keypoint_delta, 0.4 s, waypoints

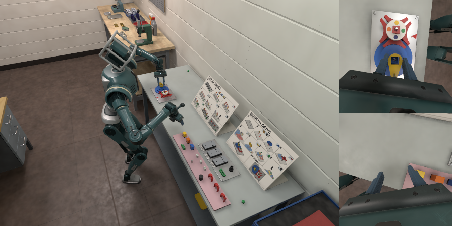R 58 1166 1225, 28 91 32, 76 0 -65, 66. L -83 1186 1740, 9 93 -37, -97 0 -23, 37. Base. Camera 1270, -1 66 75, 100 1 0

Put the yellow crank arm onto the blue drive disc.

R500500500 L500511500538501508466500491 B500500500
